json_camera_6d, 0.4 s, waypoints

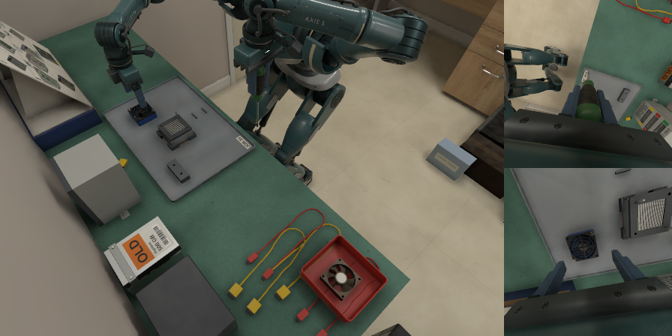R -370 -228 988, 1 58 81, 65 62 -45, 85. L 14 -202 765, -1 57 82, -70 58 -41, 29. Base. Camera 778, -1 -58 -82
{"right": {"position": [-0.370, -0.228, 0.988], "rotation": [0.762, -0.530, 0.371, 0.647, 0.617, -0.447], "gripper": 0.085}, "left": {"position": [0.014, -0.202, 0.765], "rotation": [0.714, 0.577, -0.397, -0.701, 0.583, -0.412], "gripper": 0.029}, "base": [0.000, 0.000, 0.000]}

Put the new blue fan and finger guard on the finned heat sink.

{"right": {"position": [-0.370, -0.228, 0.988], "rotation": [0.762, -0.530, 0.371, 0.647, 0.618, -0.447], "gripper": 0.085}, "left": {"position": [0.014, -0.202, 0.764], "rotation": [0.714, 0.578, -0.396, -0.700, 0.583, -0.412], "gripper": 0.000}, "base": [0.000, -0.013, 0.000]}
